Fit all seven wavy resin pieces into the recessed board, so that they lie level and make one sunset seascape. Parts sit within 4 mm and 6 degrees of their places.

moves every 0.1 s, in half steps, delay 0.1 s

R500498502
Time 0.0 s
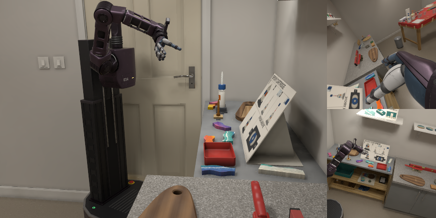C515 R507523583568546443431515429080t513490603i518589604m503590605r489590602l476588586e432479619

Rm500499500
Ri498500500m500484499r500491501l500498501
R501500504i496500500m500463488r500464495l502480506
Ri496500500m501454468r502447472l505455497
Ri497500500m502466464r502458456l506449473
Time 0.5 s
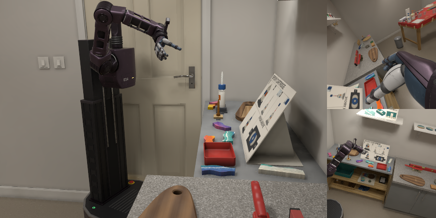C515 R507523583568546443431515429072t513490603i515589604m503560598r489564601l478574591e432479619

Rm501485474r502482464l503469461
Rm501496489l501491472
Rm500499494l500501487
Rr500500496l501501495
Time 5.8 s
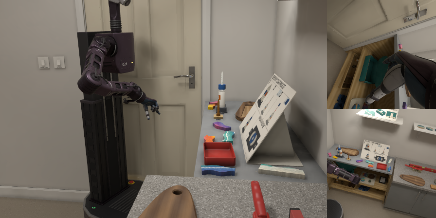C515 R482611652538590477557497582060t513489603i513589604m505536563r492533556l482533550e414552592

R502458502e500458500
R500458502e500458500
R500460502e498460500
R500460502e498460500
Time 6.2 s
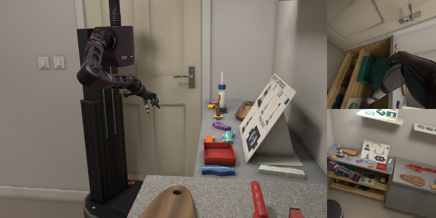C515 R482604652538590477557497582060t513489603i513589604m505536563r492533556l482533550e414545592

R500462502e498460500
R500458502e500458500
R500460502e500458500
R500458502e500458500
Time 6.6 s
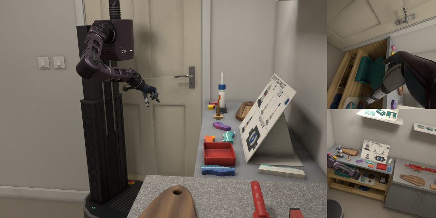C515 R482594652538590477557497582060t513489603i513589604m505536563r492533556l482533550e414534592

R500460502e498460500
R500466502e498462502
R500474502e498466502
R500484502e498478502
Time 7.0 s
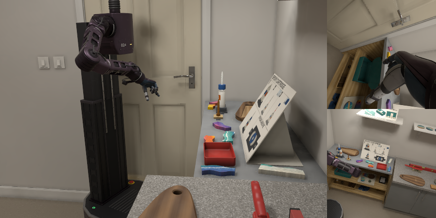C515 R482586652538590477557497582060t513489603i513589604m505536563r492533556l482533550e414527592

hold
hold
hold
hold
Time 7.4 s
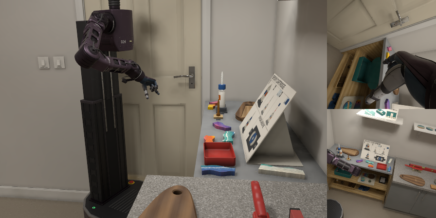C515 R482585652538590477557497582060t513489603i513589604m505536563r492533556l482533550e413526592

hold
B502500506
B507500518
B514500533
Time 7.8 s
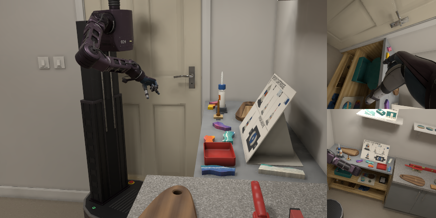C515 R483585653539590478555497584060t513489603i513589604m505536563r492533556l482533550e417526592

B520500546
B525500557
R506500501 B529500566
B531501572
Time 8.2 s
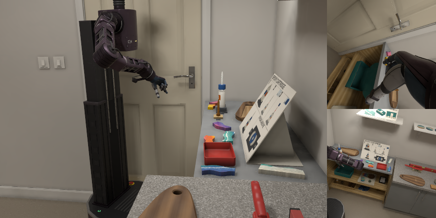C515 R499585658542590485541497591060t513489603i513589604m505536563r492533556l482533550e443526587

B532501576
B532501575
B530501571
B527501562
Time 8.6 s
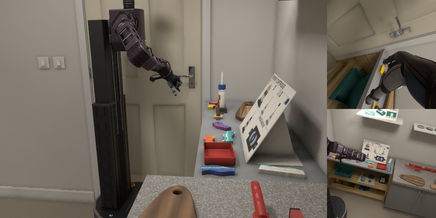C515 R517585668544590493523497597060t513489603i513589604m505536563r492533556l482533550e471526587

B523500553
B517500540
R496498501 B510500526
B505500512
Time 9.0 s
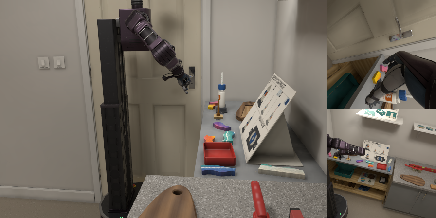C515 R530585678544590499508497600060t513489603i513589604m505536563r492533556l482533550e500526592

B504498509
B507496519
B513492535
B519489550
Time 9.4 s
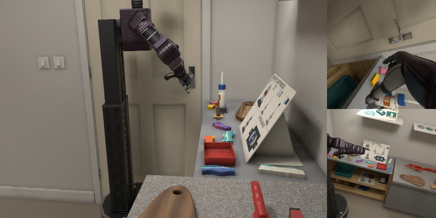C515 R532585681545589502502497600060t513489603i513589604m505536563r492533556l482533550e508525593

B524487561
B526486569
B528485574
B529485576
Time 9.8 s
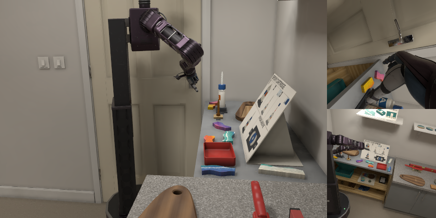C515 R543585689543590509486497599060t513489603i513589604m505536563r492533556l482533550e529525598

B529485574
B526486568
B523488560
B519490550
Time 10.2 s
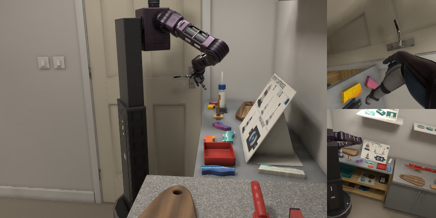C515 R555585703540590519463497593060t513489603i513589604m505536563r492533556l482533550e565526614

B514492537
B508495521
hold
hold
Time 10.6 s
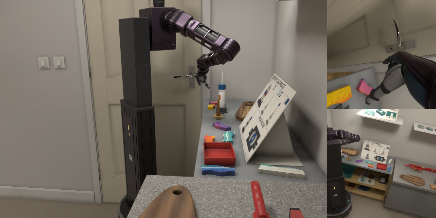C515 R557585709538590522457497590060t513489603i513589604m505536563r492533556l482533550e575526620

hold
hold
hold
R506508499498508502500
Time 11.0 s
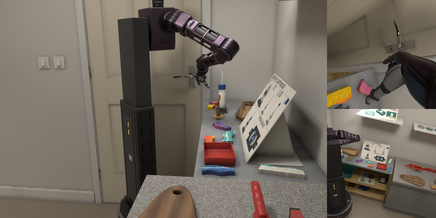C515 R557585708539590522457497590060t513489603i513589604m505536563r492533556l482533550e574526620

R511514496496518503500
R515522493497524505500
R517528491497528505500
R520530488497532505500
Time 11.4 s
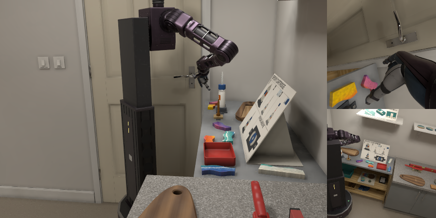C515 R560589706539591513472498596060t513489603i513589604m505536563r492533556l482533550e572529619

R518524489497532507500
R518520487497534507500
R516516487497534505500
R514512487498534502500
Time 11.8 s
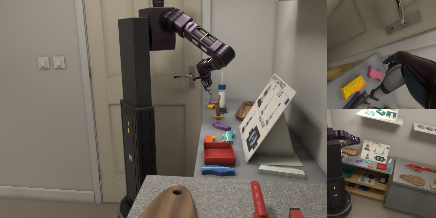C515 R564594703536593502496499600060t513489603i513589604m505536563r492533556l482533550e568533618

R512508490498534502500
R510508490498530502500
R509512492498526502500
R507518495500518500500
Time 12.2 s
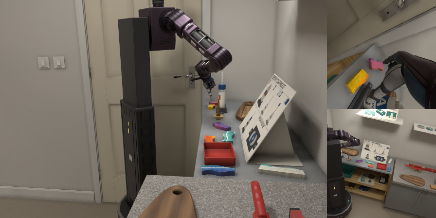C515 R567596700534594494518500598060t513489603i513589604m505536563r492533556l482533550e565537617

R503522495500512500500
R502516498500506500500
Re503498504
R498500502
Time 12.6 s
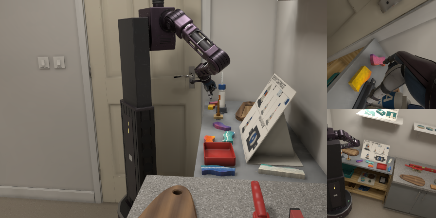C515 R567599699533594492523500597060t513489603i513589604m505536563r492533556l482533550e563538618

hold
R498504502
R498524502500502500500
R500548500
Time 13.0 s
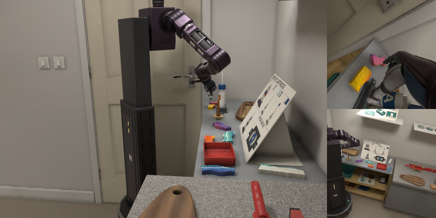C515 R567600700533594492523500597060t513489603i513589604m505536563r492533556l482533550e564538618

R498556500
R498550502
R498538502
R498526502
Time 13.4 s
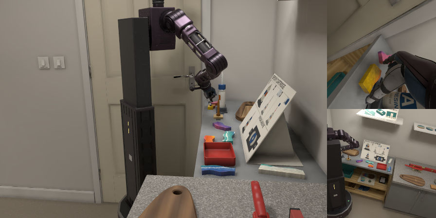C515 R567612700533594492524500597060t513489603i513589604m505536563r492533556l482533550e560543620

R500514500t500505502i500495502m500500499l500500499
R500508500t500503501i500497501l500499500
R498504502t500506502i500494502
Rt500501500i500501500
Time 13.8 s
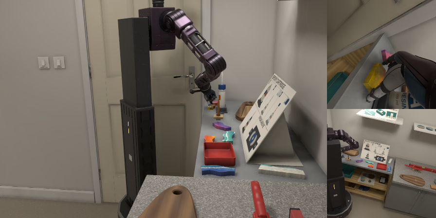C515 R567614699533594492524500597056t513493604i513585605m505536562r492533556l482533550e559544620

Rt500499500i500501500
Rt500504500i500496500
Rt500512500i500488500
Ri500489500
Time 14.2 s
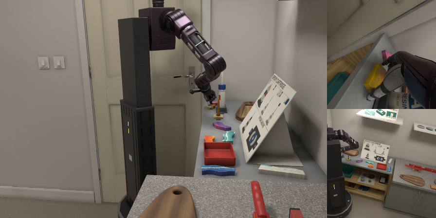C515 R567614700533594492524500597046t513499605i513579606m505536562r492533556l482532550e559544621

Rt500510500i500490500
Rt500501501i500497501
Rt500507501i500492501m500500498r500501498l500501498
Rt500513501i501487501m501500497r500500497l501500498
